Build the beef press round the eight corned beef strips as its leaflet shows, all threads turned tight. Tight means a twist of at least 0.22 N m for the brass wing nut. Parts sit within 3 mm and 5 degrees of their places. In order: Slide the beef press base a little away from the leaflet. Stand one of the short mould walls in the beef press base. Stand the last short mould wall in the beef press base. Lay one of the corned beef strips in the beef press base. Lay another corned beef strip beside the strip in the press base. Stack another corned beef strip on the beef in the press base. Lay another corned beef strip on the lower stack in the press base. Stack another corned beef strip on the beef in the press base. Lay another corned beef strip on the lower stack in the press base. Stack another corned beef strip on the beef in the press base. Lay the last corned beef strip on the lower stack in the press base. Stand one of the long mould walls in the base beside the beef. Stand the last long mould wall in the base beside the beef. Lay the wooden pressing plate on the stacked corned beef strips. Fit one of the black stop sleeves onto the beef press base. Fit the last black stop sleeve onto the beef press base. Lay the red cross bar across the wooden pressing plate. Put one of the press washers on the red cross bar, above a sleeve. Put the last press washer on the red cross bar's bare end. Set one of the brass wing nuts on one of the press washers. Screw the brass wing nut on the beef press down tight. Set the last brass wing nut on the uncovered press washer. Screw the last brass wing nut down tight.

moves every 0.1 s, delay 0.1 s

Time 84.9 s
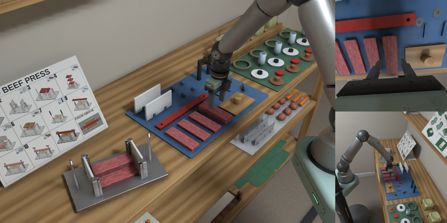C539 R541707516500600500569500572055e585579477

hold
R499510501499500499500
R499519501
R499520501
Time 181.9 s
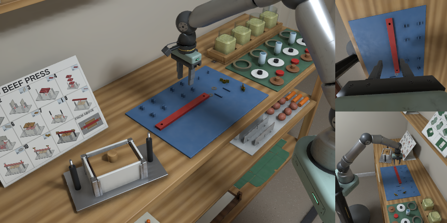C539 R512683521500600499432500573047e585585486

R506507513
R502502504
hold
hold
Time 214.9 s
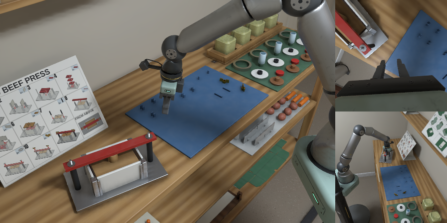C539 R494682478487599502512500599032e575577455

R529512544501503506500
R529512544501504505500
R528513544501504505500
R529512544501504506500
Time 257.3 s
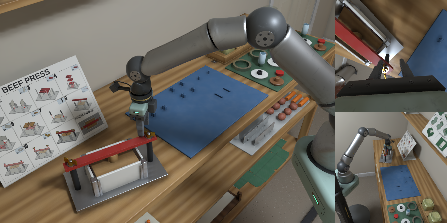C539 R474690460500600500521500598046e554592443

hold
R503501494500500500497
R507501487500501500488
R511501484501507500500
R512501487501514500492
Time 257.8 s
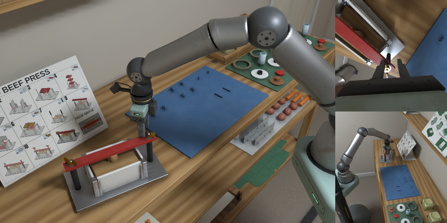C539 R475691457500600500521501598034e555591442

R507501491500516500500
R502501497499516500474
R500500500500517500500
R500500500500517500500
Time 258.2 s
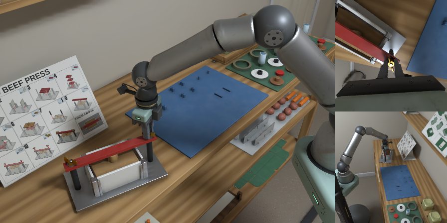C539 R479691454499600500543500590015e557589438

R500500500500517500500
R500500500500517500500
R500500500500517500500
R500500500500517500500
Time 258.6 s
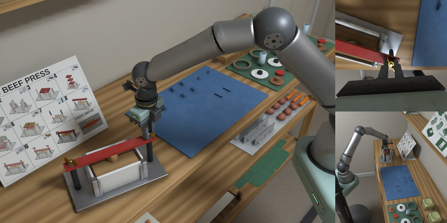C539 R479691454500600500565500576014e556589435

R500500500500517500500e498502492
R500500500500517500500
R500500500500517500500
R500500500500517500500
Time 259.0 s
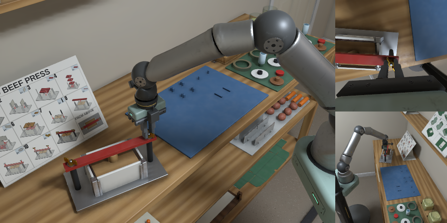C539 R479691454500600501582500558014e556590433

R500500500500518500500
R500500500500517500500
R500500500500511500500
hold
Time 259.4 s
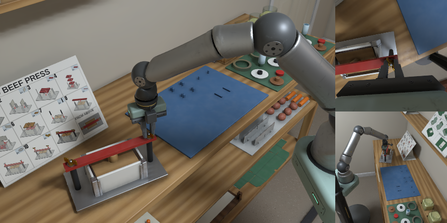C539 R479691454500600501593500536015e556590430

hold
R500500500500501500513
hold
hold
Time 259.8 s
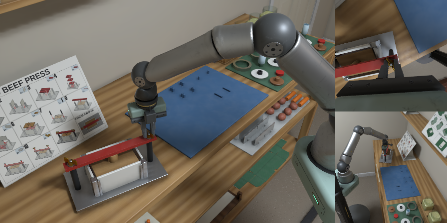C539 R479691454500600501594500533015e556590430

hold
hold
hold
R500493500
R501485500500500500540
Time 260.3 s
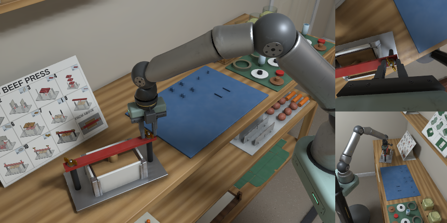C539 R479691454500600501595500533028e556590430

R506474499500500500540
R514468498500500500540
R526469496
R537474495
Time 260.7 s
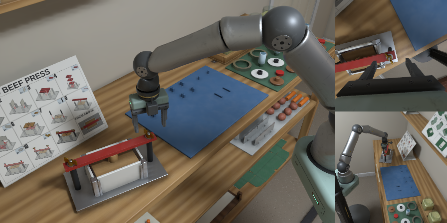C539 R482681453500600501595500533080e561585430

R543479494
R543483495
R535488496
R525491497
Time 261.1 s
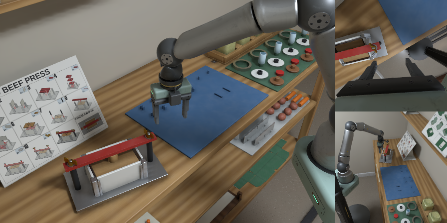C539 R499671451499600501595500533080e578573430

R513496498
R504499499
hold
R500500500
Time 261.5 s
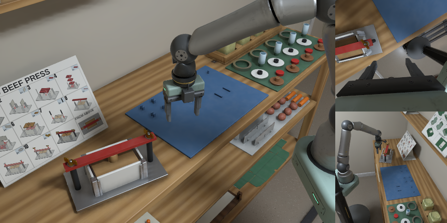C539 R506669451500600501595500533080e585570430

hold
hold
hold
hold
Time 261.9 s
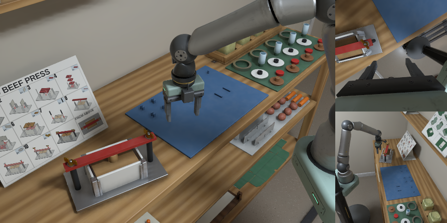C539 R506669451500600501595500533080e585570430

hold
hold
hold
hold
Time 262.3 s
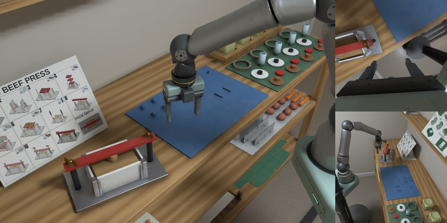C539 R506669451500600501595500533080e585570430

done
